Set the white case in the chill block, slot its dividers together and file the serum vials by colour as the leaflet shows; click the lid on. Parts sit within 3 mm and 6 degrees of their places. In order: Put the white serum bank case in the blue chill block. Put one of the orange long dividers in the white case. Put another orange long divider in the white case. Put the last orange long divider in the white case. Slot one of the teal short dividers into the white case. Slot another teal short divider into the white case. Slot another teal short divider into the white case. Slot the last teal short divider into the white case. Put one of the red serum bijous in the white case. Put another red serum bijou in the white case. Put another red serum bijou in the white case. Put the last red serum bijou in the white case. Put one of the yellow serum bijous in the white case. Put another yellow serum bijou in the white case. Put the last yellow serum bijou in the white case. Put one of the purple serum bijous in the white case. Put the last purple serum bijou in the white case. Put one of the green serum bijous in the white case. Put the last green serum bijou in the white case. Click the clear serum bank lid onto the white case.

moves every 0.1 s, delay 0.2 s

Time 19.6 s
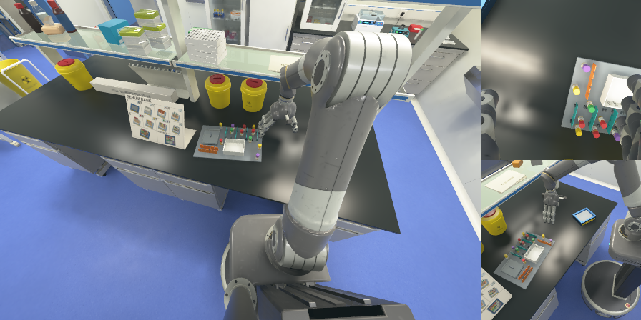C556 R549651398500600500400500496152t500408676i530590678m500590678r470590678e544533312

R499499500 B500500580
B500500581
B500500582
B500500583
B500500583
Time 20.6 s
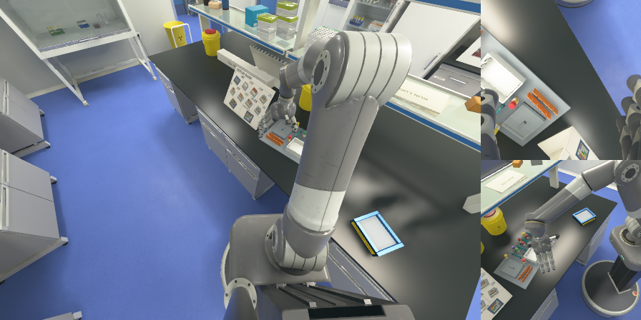C556 R548651398500600500400500496152t500408676i530590678m500590678r470590678e545533312

B500500569
R501500500 B500500566
B500500562
B500500557
B500500551
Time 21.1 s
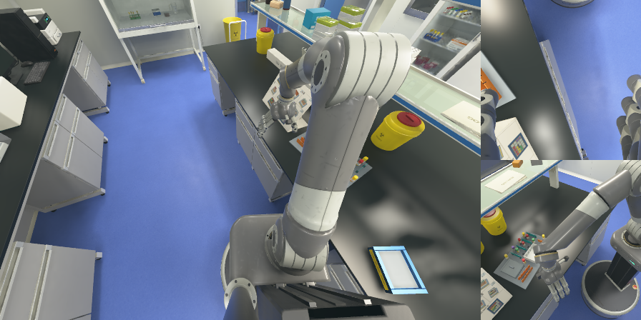C556 R548651398500600500400500496152t500408676i530590678m500590678r470590678e544533312

B500500545
R501500500 B500500540
B500500534
B500500528
R501500499 B500500521
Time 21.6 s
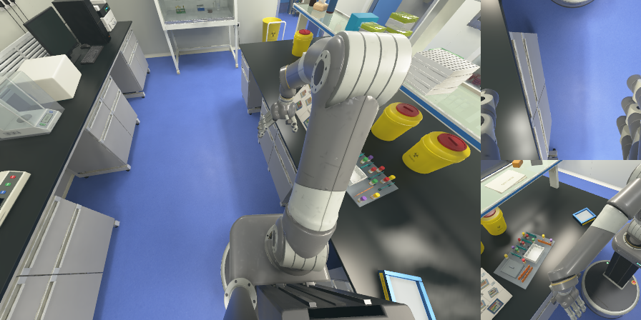C556 R549651398500600500400500496152t500408676i530590678m500590678r470590678e544533312

B500500515
R502500500 B500500508
B503500502
B512500500
B526500499
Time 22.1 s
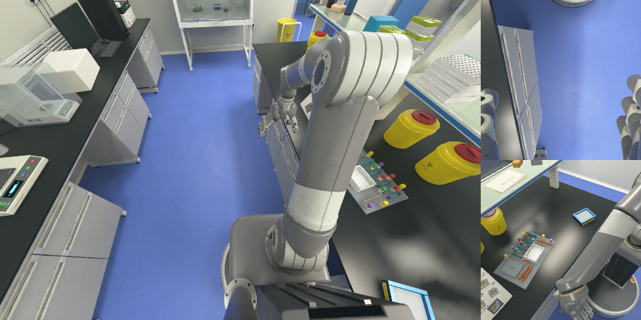C556 R549651398500600500400500496152t500408676i530590678m500590678r470590678e544533312

B539500499
B549500499
B556500499
B558500499
B557500500
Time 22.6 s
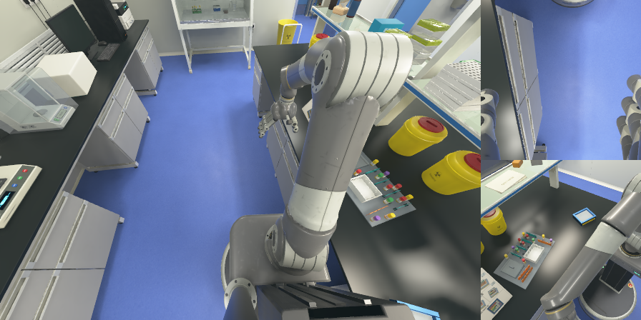C556 R549651398500600500400500496152t500408676i530590678m500590678r470590678e544533312

B552500500
B543500500
B531500500
B518500500
B506500498
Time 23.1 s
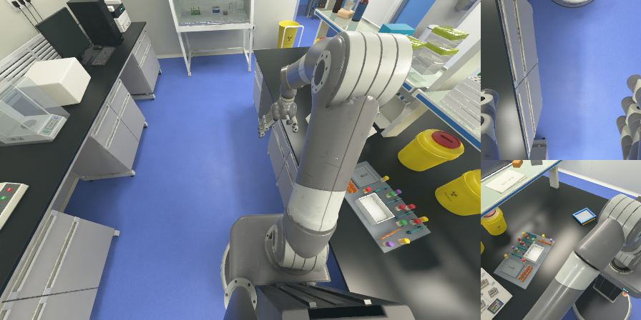C556 R549651398500600500400500496152t500408676i530590678m500590678r470590678e544533310

B500500492
B500500484
B501500475
B502500466
B502500458
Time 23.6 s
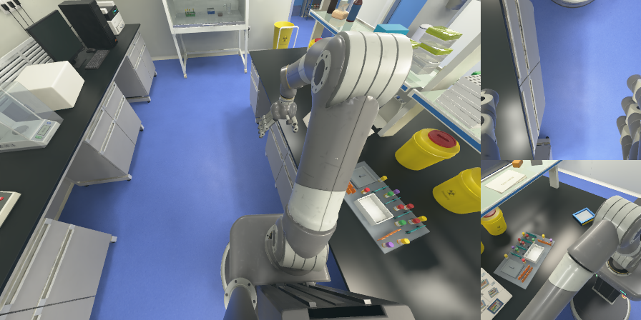C556 R549651398500600500400500496152t500408676i530590678m500590678r470590678e544533312

R501499499 B503500450
B503500444
R501500501 B503500438
R501500500 B503500433
B504500428
